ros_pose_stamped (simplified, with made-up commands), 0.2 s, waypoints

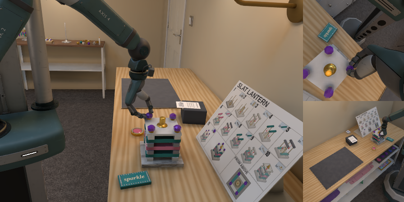R 69 501 158, 21 56 -80, -28 -75 -60, 15, tips 14 31 124, 21 60 125, 3 62 125. Base. Camera 766 121 545, -80 46 -39, 48 88 5
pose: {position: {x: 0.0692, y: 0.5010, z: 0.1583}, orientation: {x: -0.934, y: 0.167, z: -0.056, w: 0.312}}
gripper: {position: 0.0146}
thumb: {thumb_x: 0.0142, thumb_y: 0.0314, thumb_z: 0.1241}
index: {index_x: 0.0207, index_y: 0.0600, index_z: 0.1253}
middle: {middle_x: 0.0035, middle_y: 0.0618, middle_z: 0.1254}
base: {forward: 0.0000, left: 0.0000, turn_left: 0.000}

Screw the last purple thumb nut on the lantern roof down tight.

pose: {position: {x: 0.0682, y: 0.5053, z: 0.1561}, orientation: {x: -0.890, y: 0.328, z: -0.110, w: 0.297}}
gripper: {position: 0.0000}
thumb: {thumb_x: 0.0157, thumb_y: 0.0358, thumb_z: 0.1232}
index: {index_x: 0.0204, index_y: 0.0574, index_z: 0.1246}
middle: {middle_x: 0.0037, middle_y: 0.0599, middle_z: 0.1250}
